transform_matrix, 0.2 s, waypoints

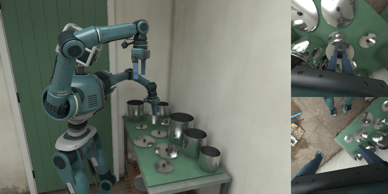R 406 -89 1385, 0 0 -100, 0 100 0, 110. L 394 373 1015, 12 12 -99, -76 65 -1, 15. Base. Camera 646 -897 1536, -24 92 -30, 97 26 2
right matrix: -1.000 0.000 -0.001 0.406 0.000 1.000 0.000 -0.089 0.001 0.000 -1.000 1.385; gripper: 0.110
left matrix: -0.637 -0.761 0.118 0.394 -0.752 0.648 0.123 0.373 -0.170 -0.010 -0.985 1.015; gripper: 0.015
base: 0.000 0.000 0.000

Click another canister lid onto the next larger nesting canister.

right matrix: -1.000 0.000 -0.001 0.407 0.000 1.000 0.000 -0.089 0.001 0.000 -1.000 1.385
left matrix: -0.651 -0.749 0.123 0.426 -0.738 0.663 0.126 0.419 -0.176 -0.009 -0.984 1.021; gripper: 0.000
